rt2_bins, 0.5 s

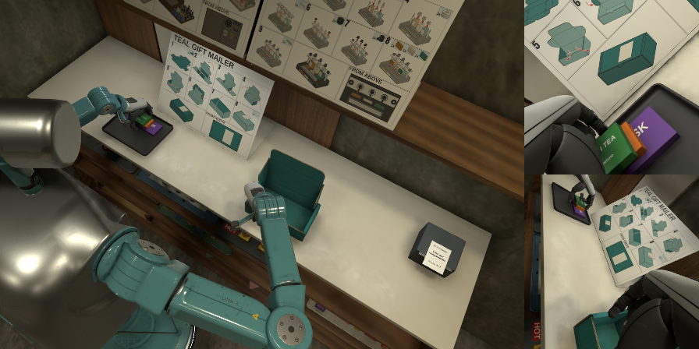R 418 -272 932, 3 2 -100, 71 71 4, 33, tips 15 14 125, 15 80 125, 6 43 74. L 538 283 820, 1 0 -100, -100 1 -1, 40, tips 15 -9 124, 15 -84 125, 6 -43 73. Base. Camera -30 -537 1945, 47 25 -85, 54 -84 5

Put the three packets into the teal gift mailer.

0 128 128 128 128 128 128 167 128 128 128 128 128 128 128 128 128 129 128 129 128 128 128 216 128 124 128 128 134 128 128 128 128 128 128 128
